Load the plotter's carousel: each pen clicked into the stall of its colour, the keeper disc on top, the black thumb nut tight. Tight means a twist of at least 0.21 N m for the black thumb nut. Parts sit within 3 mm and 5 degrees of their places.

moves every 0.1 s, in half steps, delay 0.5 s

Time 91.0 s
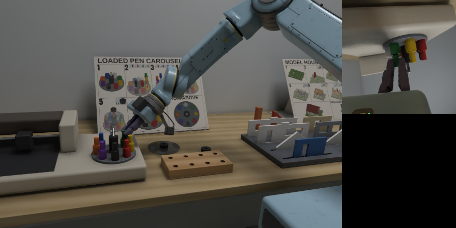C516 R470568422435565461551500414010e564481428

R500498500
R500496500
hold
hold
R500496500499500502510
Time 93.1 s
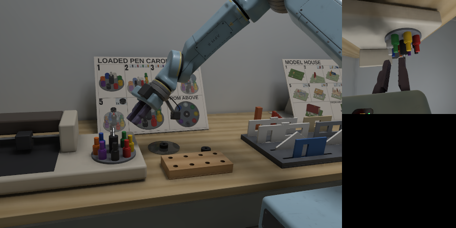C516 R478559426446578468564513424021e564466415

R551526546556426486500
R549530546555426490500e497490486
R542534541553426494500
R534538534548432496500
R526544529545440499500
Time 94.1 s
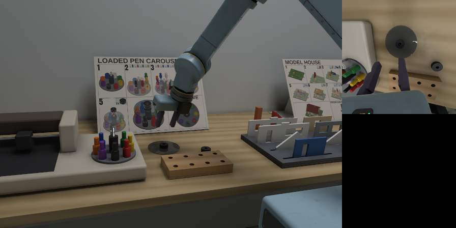C516 R503571449471592525580509559040e559460404

hold
hold
hold
hold
hold
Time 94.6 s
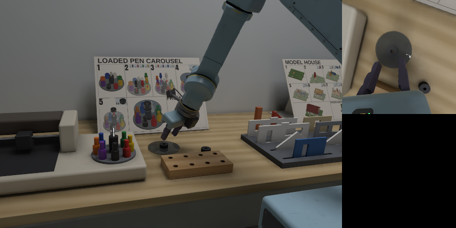C516 R504577451464588532567500574040e554463403

hold
R495518509
R487536517
R485542518
R486532514502500501500
R489524507
R489516500
R492508497
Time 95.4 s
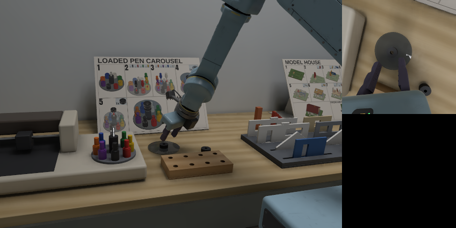C516 R503581453464588532567500574040e551467405

R495502496
hold
hold
R500498500500500500460
hold
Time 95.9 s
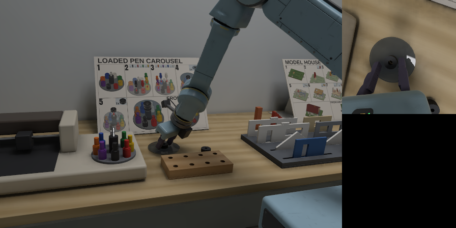C516 R500587454464587533567500574040e547472406

R500500500
hold
hold
hold
hold
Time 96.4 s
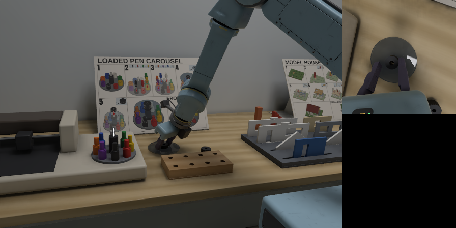C516 R500587454464587533567500574032e546472405

hold
R498476499
R497444497
R493410491500498500500
R485392482
R471388468500496500500
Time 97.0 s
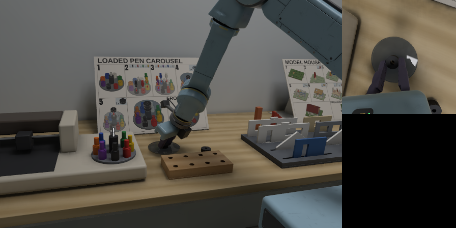C516 R500587454464587533567500574026e547472406

R457398450500494500500
R441426434500494500500
R432456424501494498500
R444482437501494498500
R464496459
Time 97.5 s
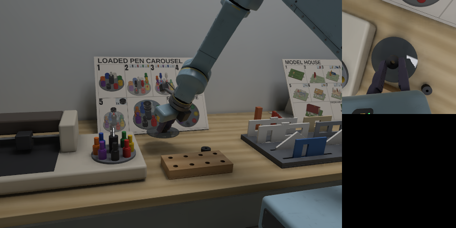C516 R497566451464587532567500575026e559458401

R483502481
R493502491
hold
hold
R485500484
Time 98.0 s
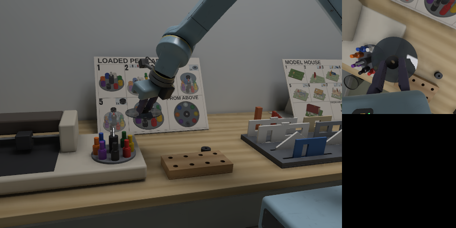C516 R482552434462587531562499578026e556454390

R466498464
R453500447
R449502441
R455504449
R463506461
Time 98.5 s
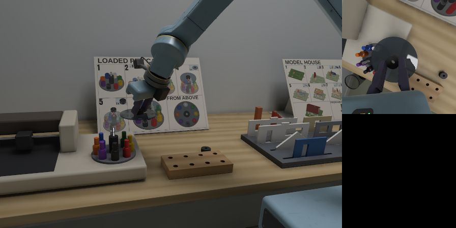C516 R481552432462587531562500578026e555454389

R477510475
R488512485
R497516497
R498522499
R500528500
